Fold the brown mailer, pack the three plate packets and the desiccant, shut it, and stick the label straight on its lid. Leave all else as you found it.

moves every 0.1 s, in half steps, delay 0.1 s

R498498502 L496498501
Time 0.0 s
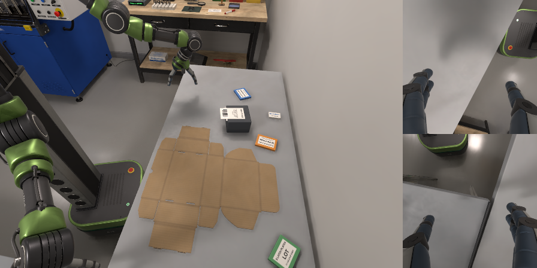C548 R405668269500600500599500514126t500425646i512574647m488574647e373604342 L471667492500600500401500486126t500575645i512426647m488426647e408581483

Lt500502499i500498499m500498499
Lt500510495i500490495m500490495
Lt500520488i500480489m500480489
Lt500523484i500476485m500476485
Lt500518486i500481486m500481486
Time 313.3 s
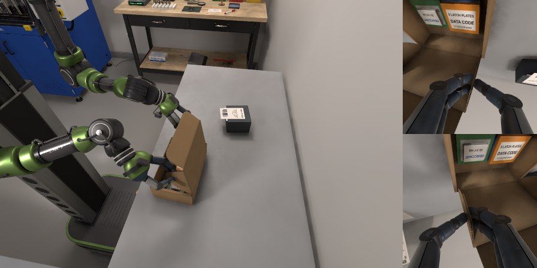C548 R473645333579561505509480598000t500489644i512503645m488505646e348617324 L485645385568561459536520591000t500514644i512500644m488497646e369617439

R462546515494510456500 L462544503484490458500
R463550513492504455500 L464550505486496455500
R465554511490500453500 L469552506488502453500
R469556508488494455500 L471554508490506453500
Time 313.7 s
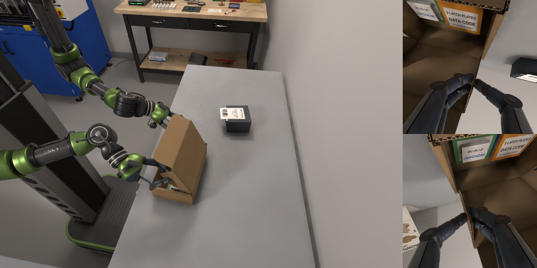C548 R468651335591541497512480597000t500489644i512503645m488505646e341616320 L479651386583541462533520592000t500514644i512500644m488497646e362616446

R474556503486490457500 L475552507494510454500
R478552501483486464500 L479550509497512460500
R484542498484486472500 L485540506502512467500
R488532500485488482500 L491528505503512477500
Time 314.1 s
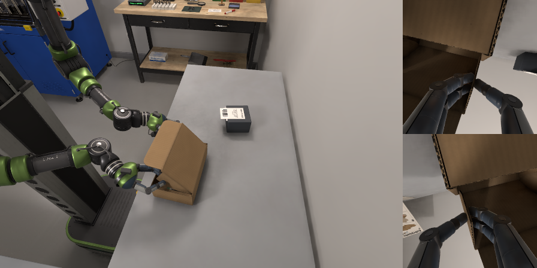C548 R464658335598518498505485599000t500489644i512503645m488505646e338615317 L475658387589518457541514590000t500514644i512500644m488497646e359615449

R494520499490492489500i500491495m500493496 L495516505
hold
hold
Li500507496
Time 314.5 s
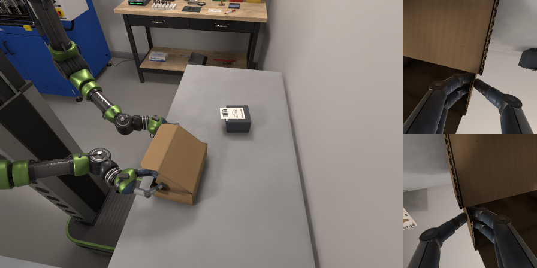C548 R462661335600510502499492600000t500489644i512503645m488505645e338615317 L474661388588510453546509588000t500514644i512499644m488497646e359615448

hold
hold
R500500500500500500500
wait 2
R500500502
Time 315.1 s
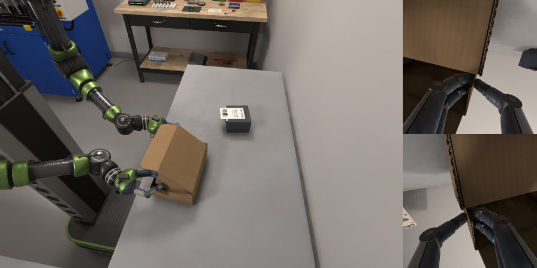C548 R462661335600509502498492600000t500489644i512503645m488505645e338615317 L474661388588510453546509588000t500514644i512499644m488497646e359615448

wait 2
R500500500
Rt500507498i500491495m500493497
hold
Rt500503499i500495498m500496499
Rt500500499i500499500m500499500 Li500508496
Rt500498500i500501500m500501500
Rt500497500i500503500m500503500
Rt500496500i500504499m500504499
Rt500491501i500513500m500511500
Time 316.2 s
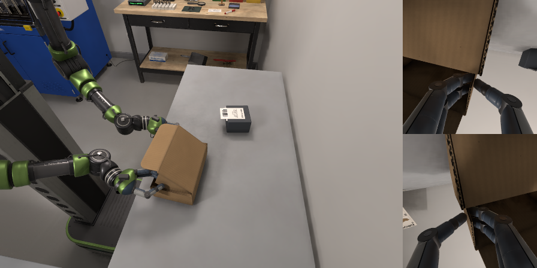C548 R462661335600509502498492600003t500486644i512505646m488507646e337615317 L474661388588510453546509588000t500514644i512499644m488497646e359615448

Ri500514501m500512501
R498498502t500496501
Rt500499501i500506501m500505501
hold
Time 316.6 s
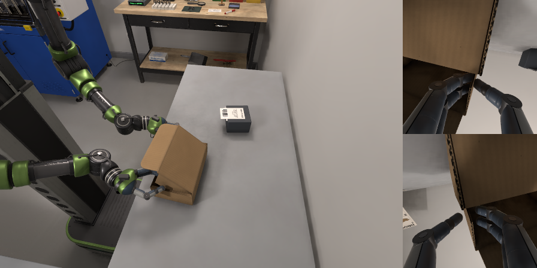C548 R462661335600509502498492600023t500478645i512519646m488519646e338615317 L474661388588510453546509588000t500514644i512499644m488497646e359615448

Rm500502500
Ri500501500
Rt500499500m500501500 Lt500494498i500509495
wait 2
R488500502t500492500i500509500m500508500
R474500501500500502500t500483500i500517500m500517500
R452498500t500478500i500523500m500523500
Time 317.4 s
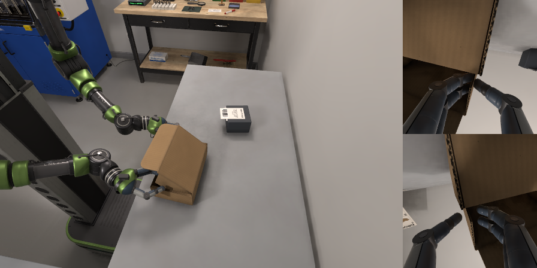C548 R462661335600509502498492600029t500476645i512523647m488522646e337615317 L474661388588510453546509588000t500514644i512499644m488497646e359615448

R435494499500502502500t500483500
R431490483500502502500
R433490465
R441492439
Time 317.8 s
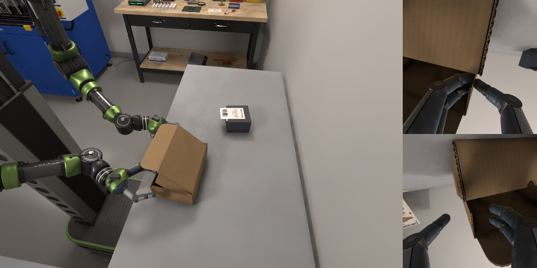C548 R453661335599511502499491600072t500454646i512544647m488544647e332613312 L474661388588510453546509588000t500514644i512499644m488497646e359615448

R449490422500500502500
R457476421501504506500
R463458432504506512500
R474436453507510519500
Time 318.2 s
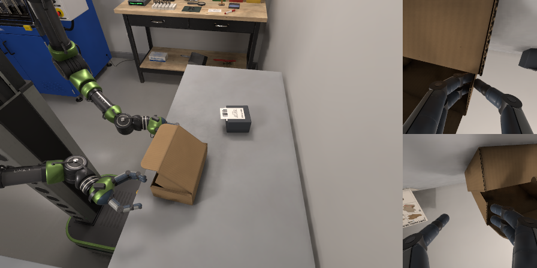C548 R445659324599512501500491600074t500453646i512545647m488545646e320609311 L474661388588510453546509588000t500514644i512499644m488497646e359615448

R486420472509512525500
R501414492512510531500
R515418506517506534500
R531428522521500536500
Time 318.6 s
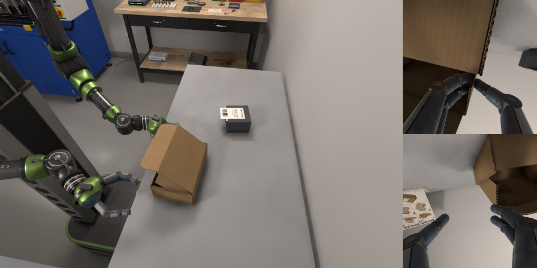C548 R442648317597524496507487599074t500453646i512545647m488545646e311605312 L474661388588510453546509588000t500514644i512499644m488497646e359615448

R547438534525496537500 Li500510494
R561450546525488537500
R572460555527482537500
R583470560525474535500
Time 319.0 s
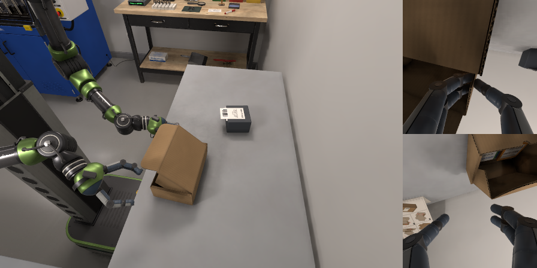C548 R448638321590543501510477597074t500453646i512545647m488545646e316608316 L474661388588510453546509588000t500514644i512499644m488497646e359615448

R591476560525470533500
R599480557522466531500
R602484553520464530500
R603490545516460528500
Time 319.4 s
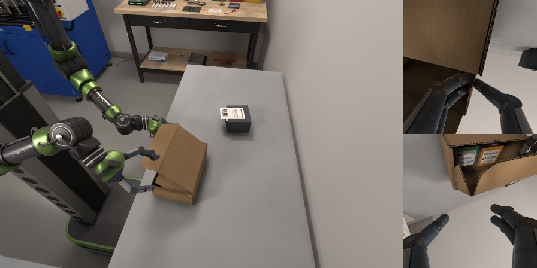C548 R461635331579557520502465594074t500453646i512545647m488545646e334615323 L474661388588510453546509588000t500514644i512499644m488497646e359615448

R604494536516460526500
R600498527514458526500
R597502519514458526500
R590508510512458527500
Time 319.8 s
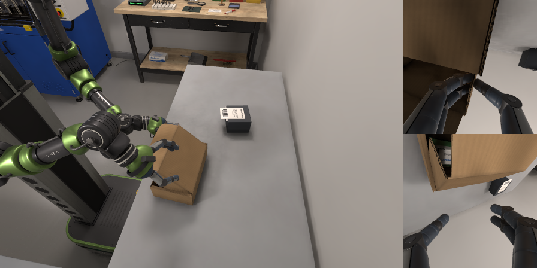C548 R478634338563565541488456589074t500453646i512545647m488545646e359617326 L474661388588510453546509588000t500514644i512499644m488497646e359615448

R583514503513460524500
R572524494514460526500
R561532490514462526500
R548544485516462528500
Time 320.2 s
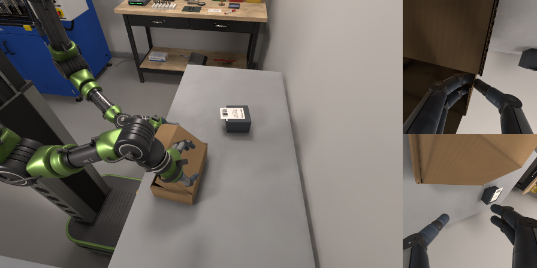C548 R491637339542569558476447581074t500453646i512545647m488545646e381614325 L474661388588510453546509588000t500514644i512499644m488497646e359615448

R534554485518464528500
R516568486520468530500
R499576490520470530500
R489576506518472528500
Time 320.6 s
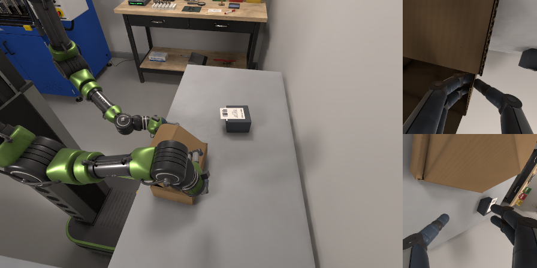C548 R497645338518568571469435569074t500453646i512545647m488545646e397607321 L474661388588510453546509588000t500514644i512499644m488497646e359615449

R487570526515474522500
R495554553508478515500
R504538574503480508500
R512526587500482502500
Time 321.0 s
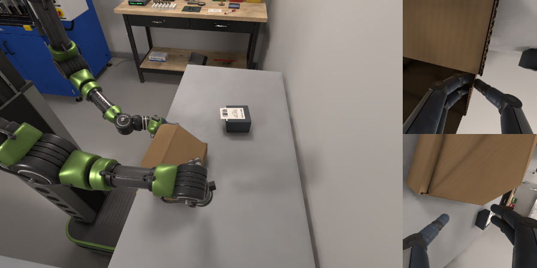C548 R496657340498562579469425558074t500453646i512545647m488545646e406602319 L474661388588510453546509588000t500514644i512499644m488498646e359615449

R514522591500482500500
R511522585500484500500
R504522578500488500500
R497524567
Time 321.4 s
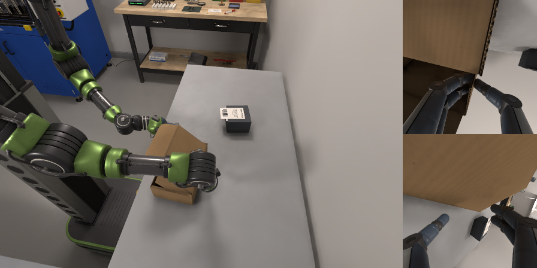C548 R497661354489561578465424554074t500453646i512545647m488545646e413598324 L474661388588510453546509588000t500514644i512499644m488497646e359615449

R492526558
R490522546
R490518534
R493510521
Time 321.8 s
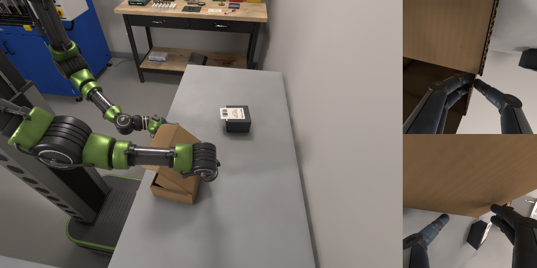C548 R497665364486561578463424553074t500453646i512545647m488545646e414596328 L474661388588510453546509588000t500514644i512499644m488497646e359615449

hold
hold
R493506507498498498500i500498501
hold
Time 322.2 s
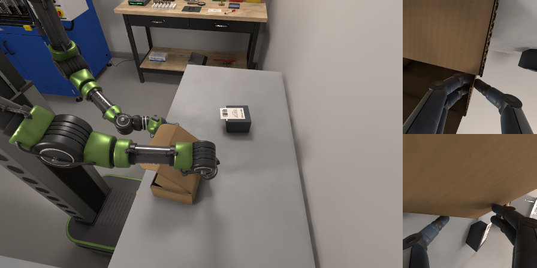C548 R497665366486561578464423553075t500453646i512547646m488545646e415596328 L474662388588510453546509588000t500514644i512499644m488498646e359615449

Ri500497501
hold
Lt500497499i500505497m500505498
Lt500499500i500501500m500501500
Ri500496502 Lt500501500i500498500m500498500
Lt500503500i500497500m500497500
Lt500504500i500496500m500497500
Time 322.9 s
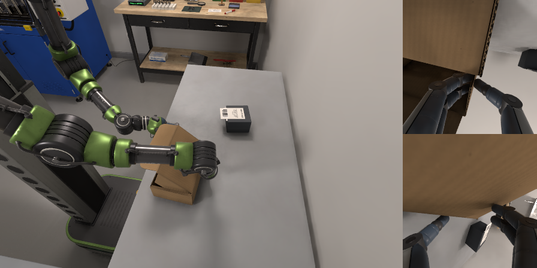C548 R497665366486561578463423553075t500453646i512547646m488545646e415596328 L474662388588510453546509588001t500515644i512498644m488496646e359615449

R494504503 Lt500509501i500487501m500488500
Ri500495500 Li500485502m500485500
Lt500504501i500487502
Lt500499500
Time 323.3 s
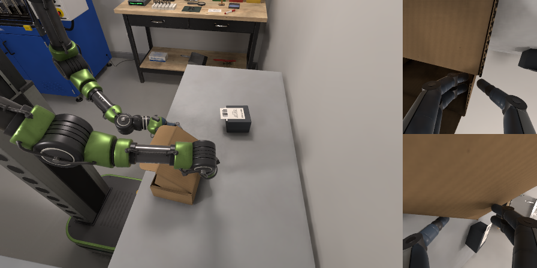C548 R497666366486561578463424553075t500453646i512547647m488545646e415596329 L474662388588510453546509588019t500523645i512487645m488486646e359615449

Lt500498500
Ri500495500 Lt500499500i500498500
hold
Li500499500
Ri500494500
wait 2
L489498506t500509500i500491500m500490500
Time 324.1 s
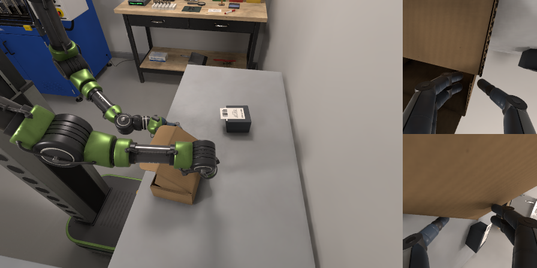C548 R497666366486561578463424553075t500453646i512546647m488545646e414596329 L474662388588510453546509588025t500522645i512479646m488480646e359615449

Ri500494499 L477496511t500518500i500482500m500482500
L459492522500502500500t500523500i500477500m500477500
Ri500493499 L446490534m500483500
Ri500493500 L446488550500502502500
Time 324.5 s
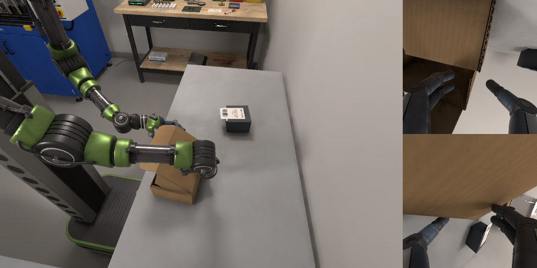C548 R497666366486561578463424553075t500453646i512547646m488545646e414596329 L471661390587510452547509588064t500541645i512461647m488461647e357614451

L458490564t500503500
L479492582
Ri500493501 L490492590
L489482584500498502500
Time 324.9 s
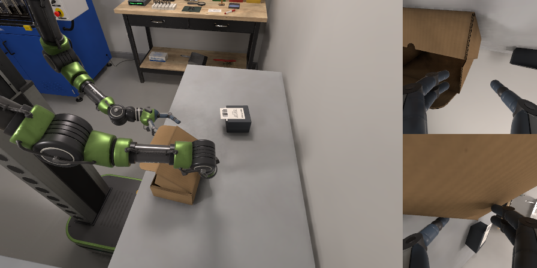C548 R497666367486561578463424553075t500453646i512546646m488545646e414596329 L465660400587511452547509588075t500547645i512455646m488455646e348611456

L481468565501496506500
L473450540502494512500
Ri500492500 L470434518500492516500
L474426500497492523500
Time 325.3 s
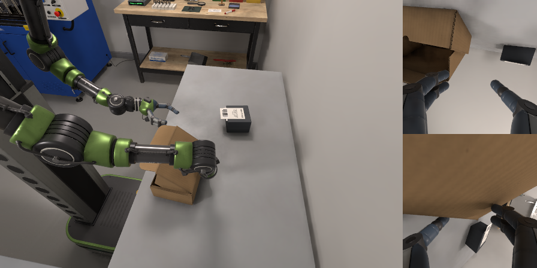C548 R497666366486561578463424553075t500453646i512546647m488545646e415596329 L462655410587515454545511589075t500547645i512455646m488455646e336607453

L482426486496492527500
L490430473492496531500
L497436460491500536500
L501442447487506540500
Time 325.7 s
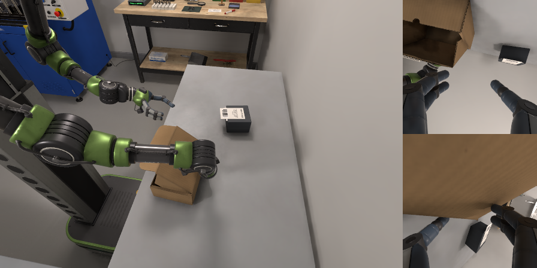C548 R497666366486561578463424553075t500453646i512546647m488545646e415596329 L460643409586526457539519590075t500547645i512455646m488455646e333604459

L504446437487512542500
L503452431487520542500
L505458429487524540500
Ri500492500 L505464433489530538500
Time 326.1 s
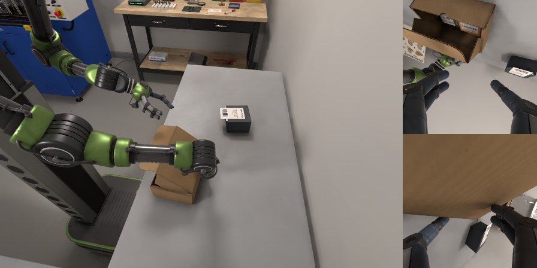C548 R497666366486561578463424553075t500453646i512546647m488545646e415596329 L461636399576541450538534586075t500547645i512455646m488455646e337606458

L506472439491534536500
L508484453494536533500
L510498468496538533500
L511518490500538532500
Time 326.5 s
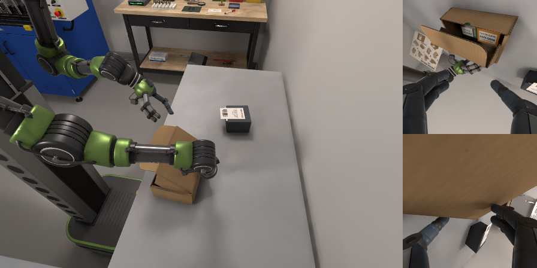C548 R497666366486561578463424553075t500453646i512546647m488545646e415596329 L461632390557552436544546577075t500547645i512455646m488455646e345611450

L510536511502538532500
L503558526504534528500
L498570531503528526500
L494574517502518518500
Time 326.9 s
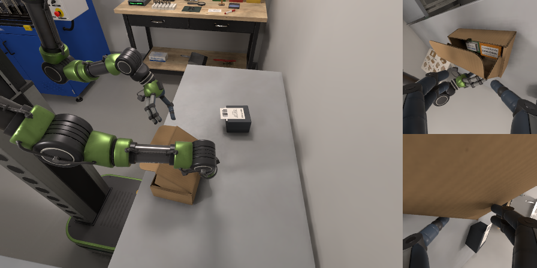C548 R497666366486561578463424553075t500453646i512546647m488545646e414596329 L463638391534560427550554568075t500547645i512455646m488455646e352614441

L494570501
L500566488503504504500
L506564487
Ri500492500 L513562488
